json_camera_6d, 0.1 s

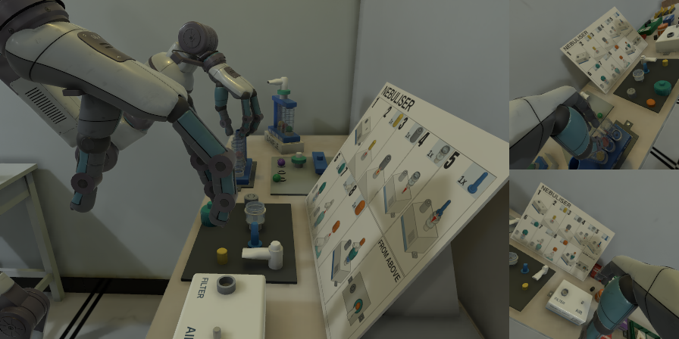R -105 29 356, 2 93 37, 100 2 -8, 119, tips 21 -14 152, 30 130 154, 6 130 155. L -47 -104 928, 2 93 37, -89 -15 42, 21, tips 22 -36 153, 30 -77 154, 5 -80 155. Base. Camera 1187, -2 -93 -38
{"right": {"position": [-0.105, 0.029, 0.356], "rotation": [0.084, -0.375, 0.923, 0.996, 0.017, -0.084], "gripper": 0.119, "thumb": [0.021, -0.014, 0.152], "index": [0.030, 0.130, 0.154], "middle": [0.006, 0.130, 0.155]}, "left": {"position": [-0.047, -0.104, 0.928], "rotation": [-0.448, 0.340, -0.827, -0.894, -0.154, 0.421], "gripper": 0.021, "thumb": [0.022, -0.036, 0.153], "index": [0.030, -0.077, 0.154], "middle": [0.005, -0.080, 0.155]}, "base": [0.000, 0.000, 0.000]}

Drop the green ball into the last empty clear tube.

{"right": {"position": [-0.105, 0.029, 0.356], "rotation": [0.084, -0.375, 0.923, 0.996, 0.016, -0.084], "gripper": 0.119, "thumb": [0.021, -0.014, 0.152], "index": [0.030, 0.130, 0.154], "middle": [0.006, 0.130, 0.155]}, "left": {"position": [-0.047, -0.104, 0.928], "rotation": [-0.448, 0.340, -0.827, -0.894, -0.154, 0.421], "gripper": 0.023, "thumb": [0.022, -0.035, 0.153], "index": [0.030, -0.079, 0.155], "middle": [0.005, -0.081, 0.155]}, "base": [0.000, 0.000, 0.000]}
